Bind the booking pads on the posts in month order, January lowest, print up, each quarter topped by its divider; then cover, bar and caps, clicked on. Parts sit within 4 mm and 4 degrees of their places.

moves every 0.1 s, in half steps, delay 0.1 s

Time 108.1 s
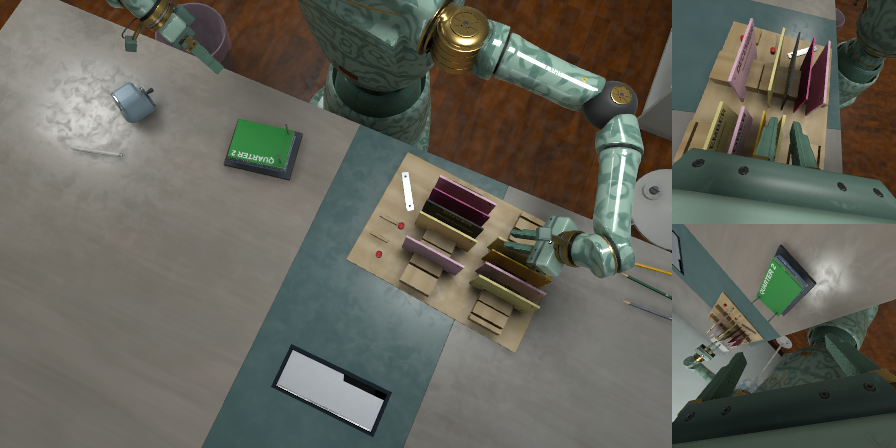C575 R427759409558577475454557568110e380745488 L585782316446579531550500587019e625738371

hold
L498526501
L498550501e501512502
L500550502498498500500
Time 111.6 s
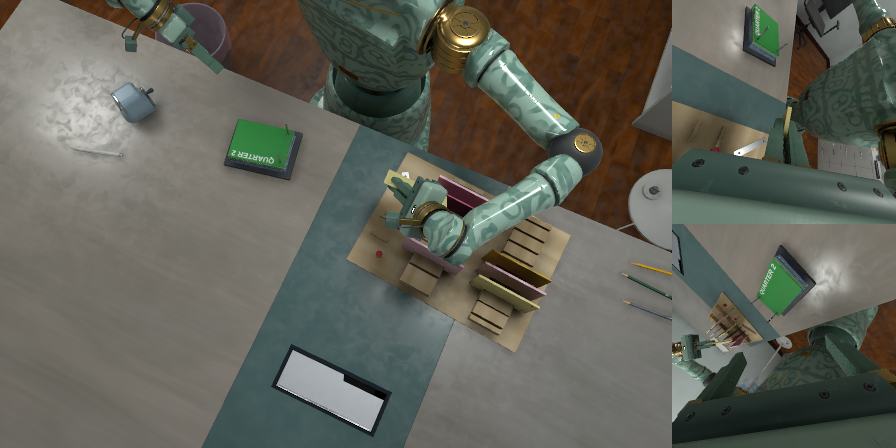C575 R427759409558577475454557568110e380745487 L518766346460555573539437568004e599736342

L393512545530496493500
L393512543531496491500
L393512543529496490500
L393510543529496490500e408522470
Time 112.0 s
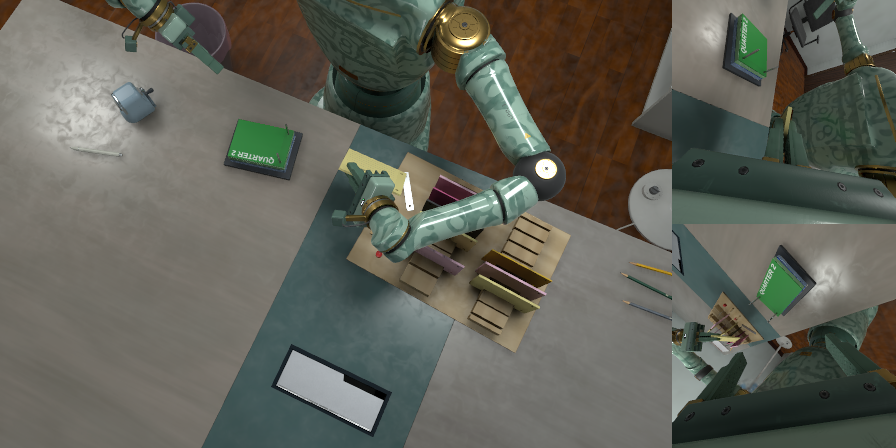C575 R427759409558577475454557568110e380745487 L495768355462540583533422553004e581741333

L391510544531496491500e405524478
L393512543529494490500
L393510543529494492500
L394510541529496492500
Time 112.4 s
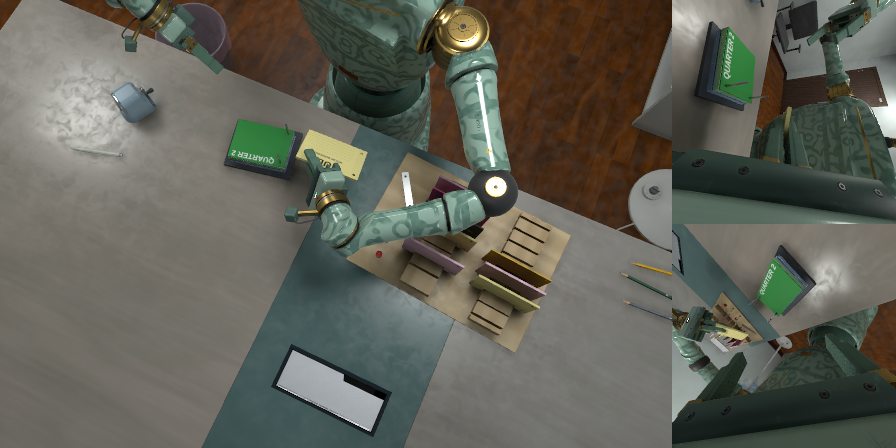C575 R427759409558577475454557568110e380745488 L472770364463524590526410535004e560747330

L398512540527496490500
L401512538527494490500
L407514536525494491500e413534521
L417518532522496493500
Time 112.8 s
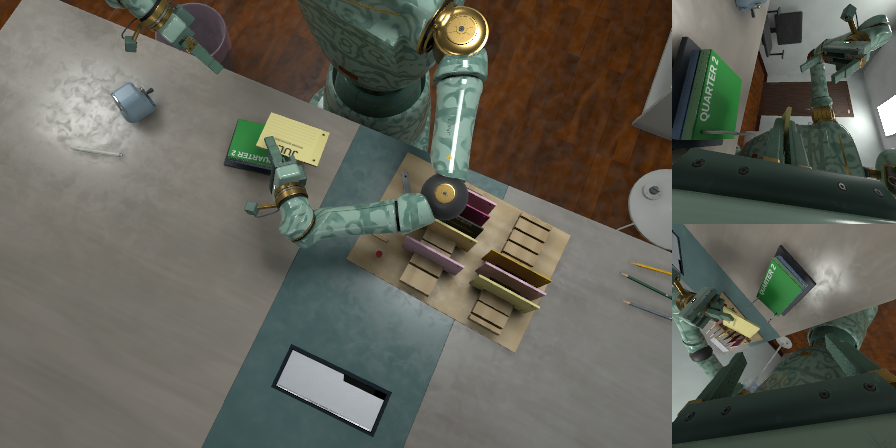C575 R427759409558577475454557568110e380745488 L451772372463508593519403516004e540756333

L423522529520496492500
L439526523516496493500
L455528518511496496500
L473526510509498498500
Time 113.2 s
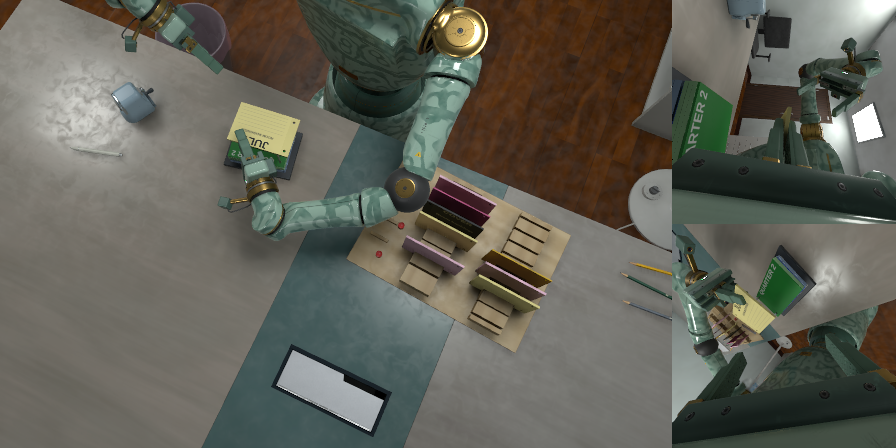C575 R427759409558577475454557568110e380745488 L436777378462497592514401503004e526762339

L486520505
L493512503
L498506501
hold
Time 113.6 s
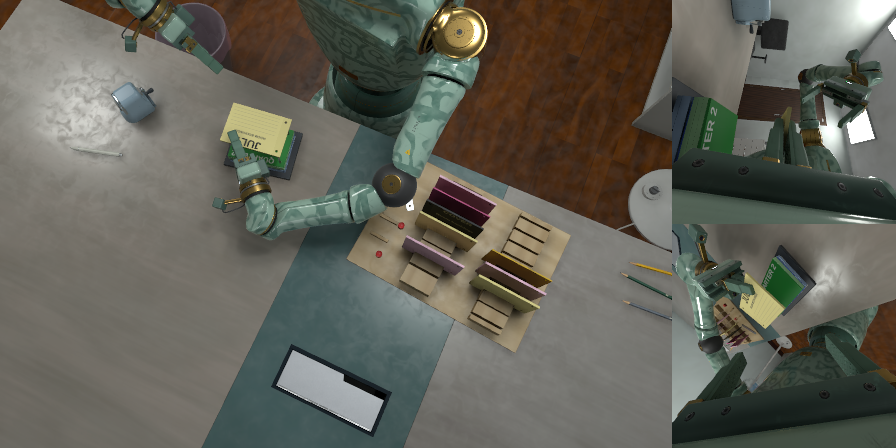C575 R427759409558577475454557568110e380745488 L433780379462495592513401500004e523764341

hold
hold
L501502504500498498500
L501504506
L501506504
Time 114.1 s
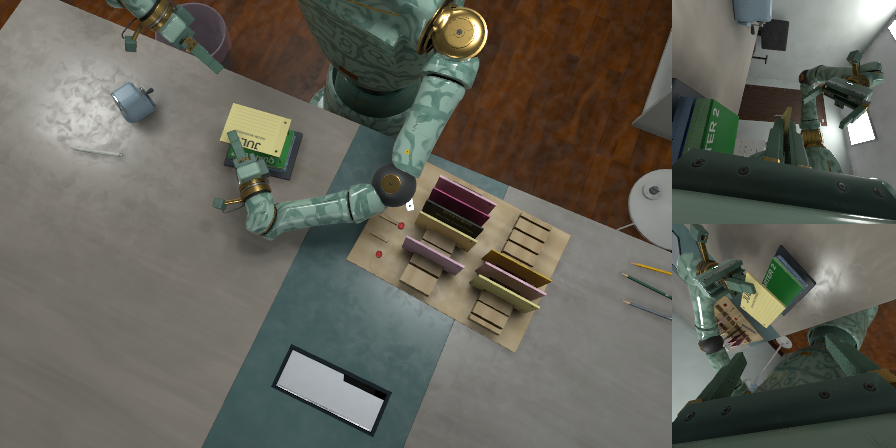C575 R427759409558577475454557568110e380745488 L433781379461495592513401500004e524765341

L500508502
L500512500
L502516500502500500500
L502514500
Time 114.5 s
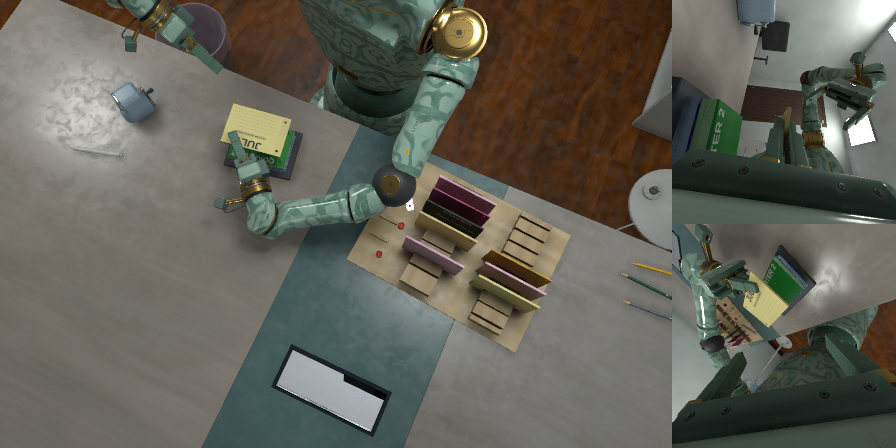C575 R427759409558577475454557568110e380745488 L433783379461495592513401500004e523766342

L500512500
L500508502
hold
hold
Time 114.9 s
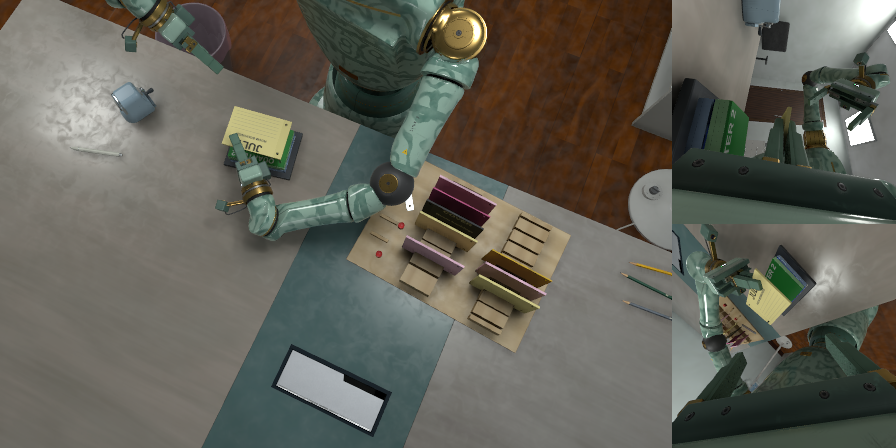C575 R427759409558577475454557568110e380745488 L433786380461494592513401499004e522767343

L502498500
hold
hold
L502518500
L502538500
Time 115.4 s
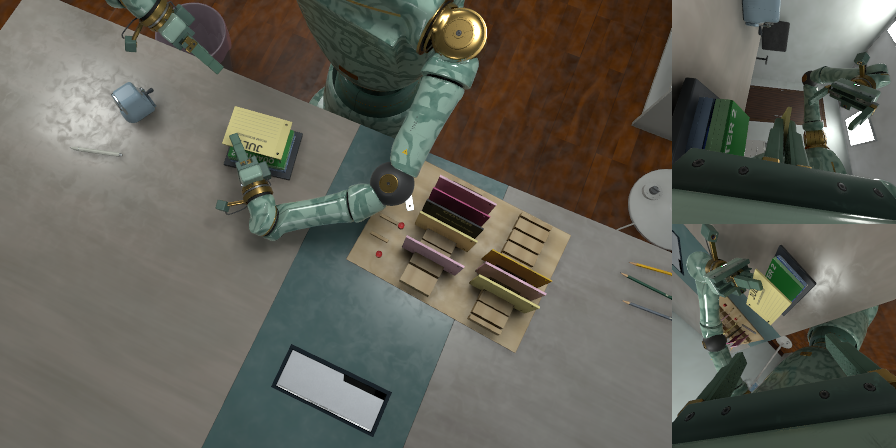C575 R427759409558577475454557568110e380745488 L433787379461494592513401499004e522768343

L500544500
L502538500500498500510
L502522500498500500508
hold
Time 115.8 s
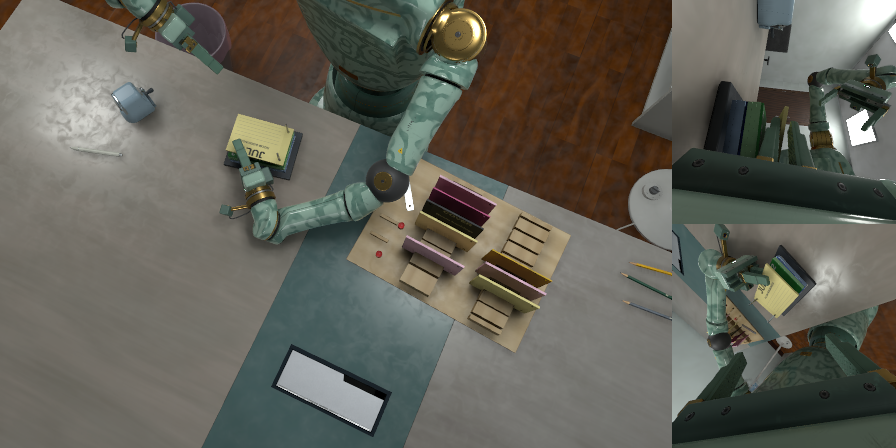C575 R427759409558577475454557568110e380745488 L433795379460494592513401499014e520772346

hold
hold
hold
L497504470498490500500
L498506438494482499500
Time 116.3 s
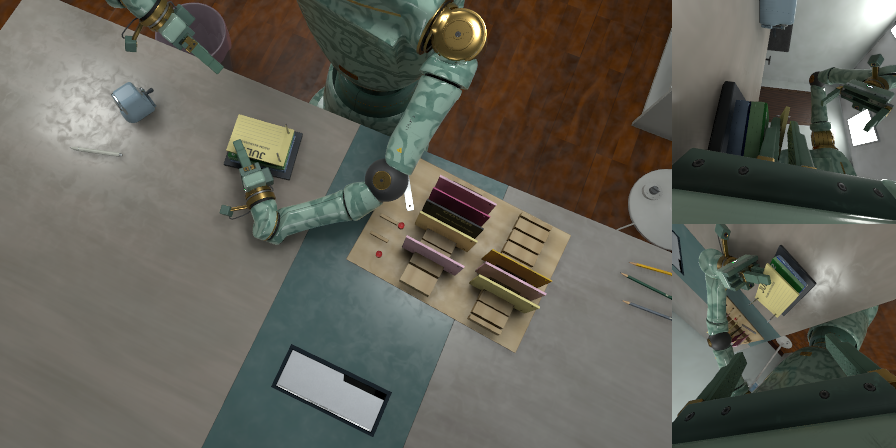C575 R427759409558577475454557568110e380745488 L433795377458495591512401500012e521771346

L515502417486480499500
L538486418479484501500e562466455
L564470439472492506500e585452446
L583460460467500509500e598444449
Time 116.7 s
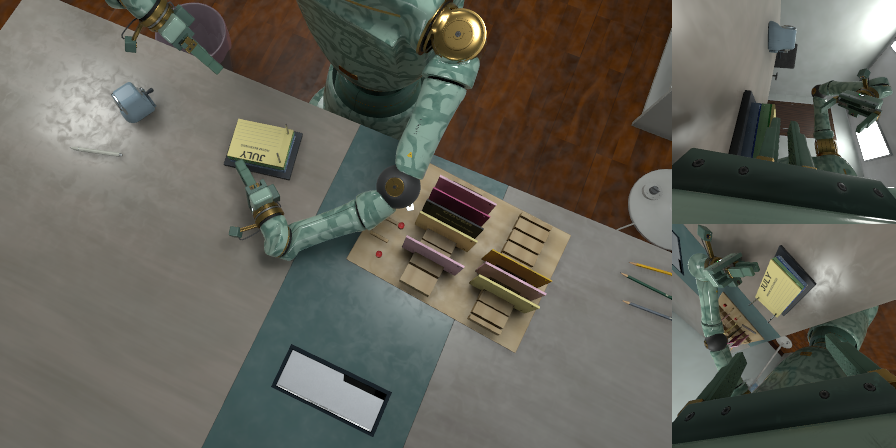C575 R427759409558577475454557568110e380745488 L440793361448508585513402516012e533765337

L590456474467506511500
L594454477465508510507
L596458477465508508500
L596460475465508508500
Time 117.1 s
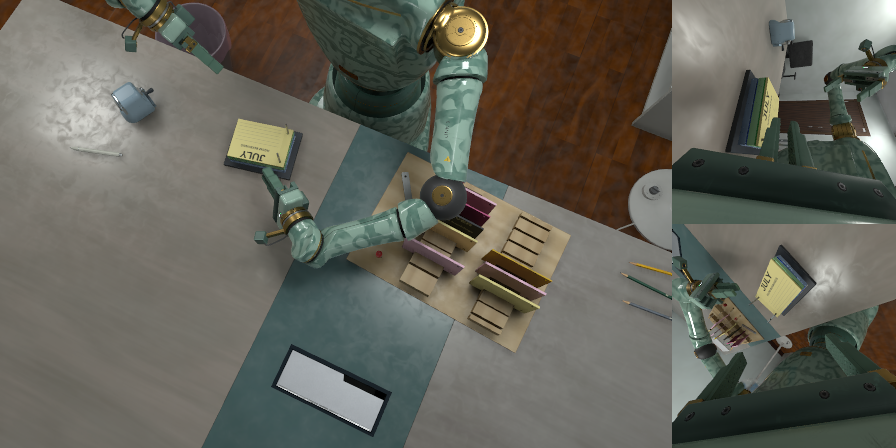C575 R427759409558577475454557568110e380745488 L458785356450524583520409538019e555753330

L596464477465510510500
L594470477465510510500
L594474475465508508500
L594478475465508508500e586460520
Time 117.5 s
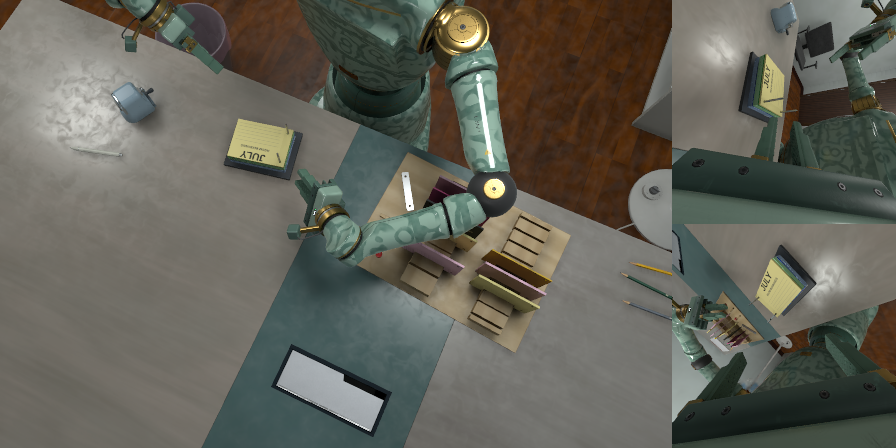C575 R427759409558577475454557568110e380745488 L478779351451542577528424559019e575743332

L594482475465510508500e582464526
L597486473465510508500e581472531
L595490473465508508500
L595494473465508508500
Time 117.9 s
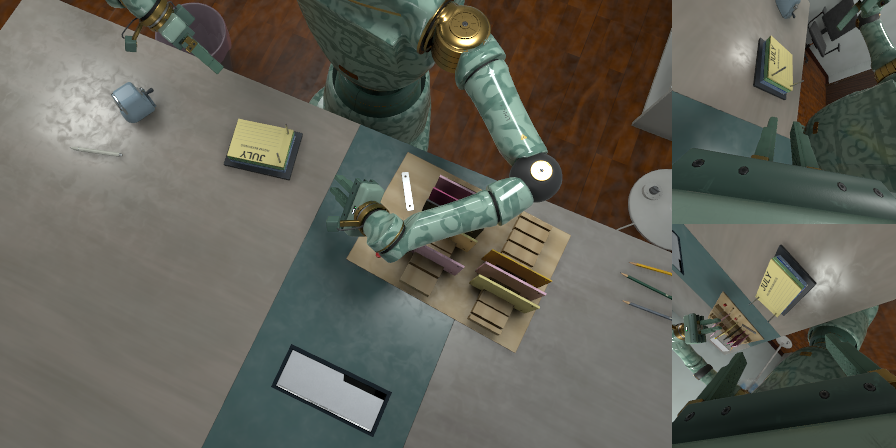C575 R427759409558577475454557568110e380745488 L498775345452557566536444575019e593737338

L595496473465510508500
L593498472465510508500
L593498472465508508500
L595500473465508508500
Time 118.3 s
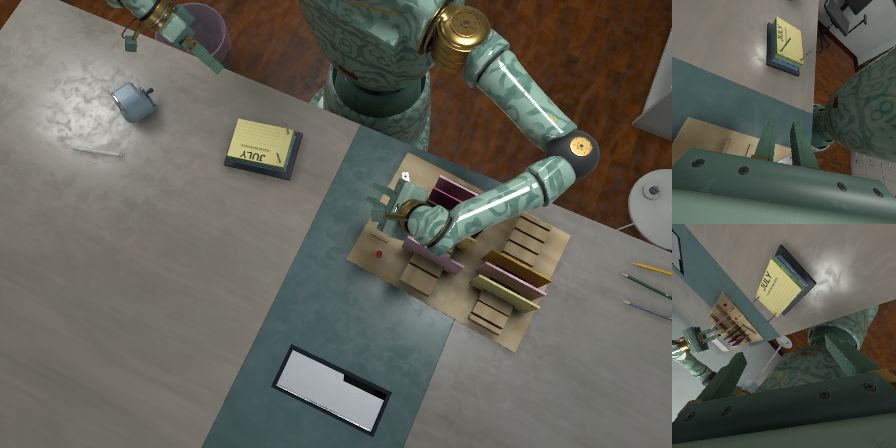C575 R427759409558577475454557568110e380745488 L518775339450569552543468584019e609736350

L593504472465508508500
L591508472465508508500
L577522477470506505500
L557534485479506503500
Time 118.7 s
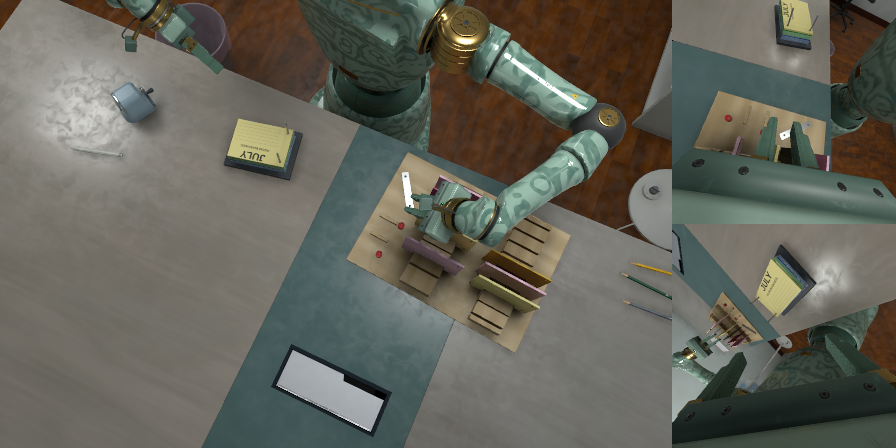C575 R427759409558577475454557568110e380745488 L537776333447577536549493587019e621737364

L531532491489504502500
L512522494
L502512500
hold
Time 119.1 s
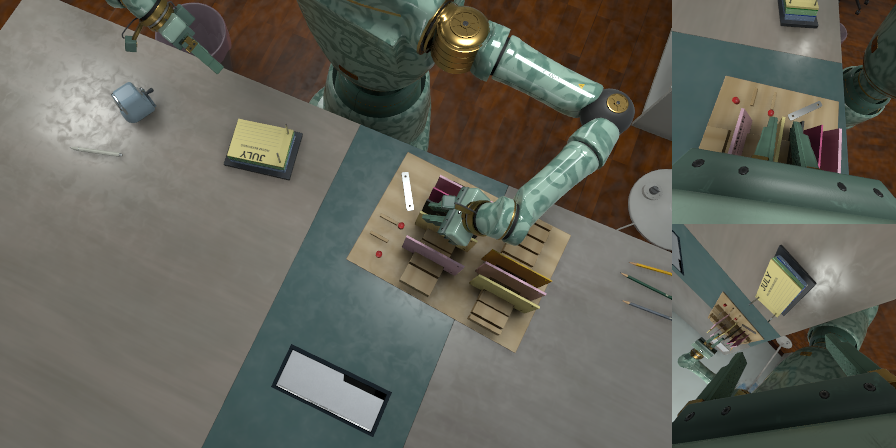C575 R427759409558577475454557568110e380745488 L543782331447579531550500586019e622737366

hold
hold
L502522499
L502546499498498500500e502508500
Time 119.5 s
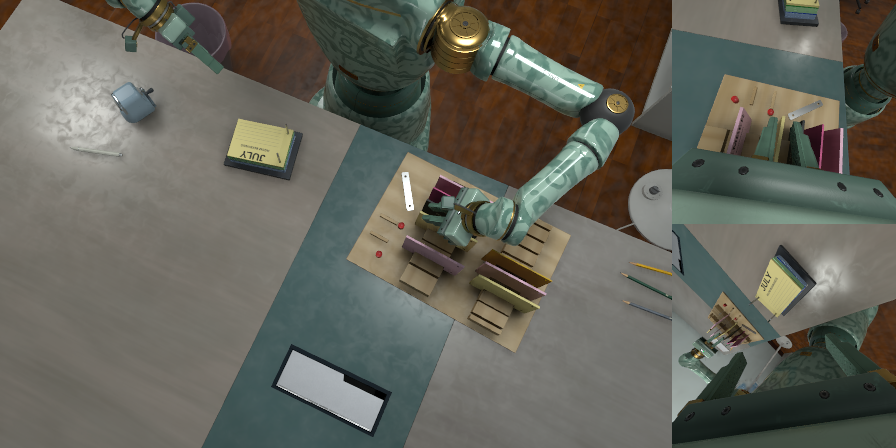C575 R427759409558577475454557568110e380745488 L543784332447579531550500586019e622737366

L502546499
L502534500
L501520502
L500510500
